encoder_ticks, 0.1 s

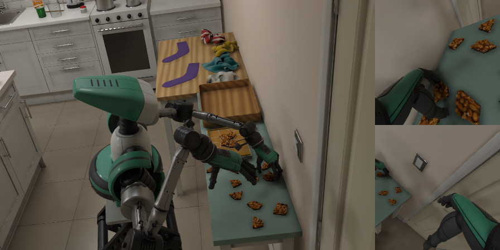R joints 116 95 -54 118 -80 106 -156, 318 -396 421, 3 -1 -100, 100 0 3, 96, tips 15 -12 123, 21 106 124, 4 106 125, -13 107 122, -28 104 102. L joints 69 34 -73 82 73 -50 -8, 577 48 17, 2 -3 -100, -62 79 -3, 70, tips 15 -4 125, 24 -89 126, 6 -87 125, -10 -40 66, -21 -39 59. Torso joints 269. Base. Camera 131 -1295 1229, 8 83 -54, 98 -17 -12
3372,3126,1435,3386,1135,3248,277,96,15,-12,123,21,106,124,4,106,125,-13,107,122,-28,104,102,2833,2434,1212,2987,2883,1483,1957,70,15,-4,125,24,-89,126,6,-87,125,-10,-40,66,-21,-39,59,269,0,0,2048

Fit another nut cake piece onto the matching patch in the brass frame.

3372,3126,1434,3386,1135,3248,277,96,15,-12,123,21,106,124,4,106,125,-13,107,122,-28,104,102,2833,2434,1212,2987,2883,1482,1957,63,15,-7,125,24,-85,126,6,-82,125,-10,-40,65,-22,-39,58,269,0,0,2048
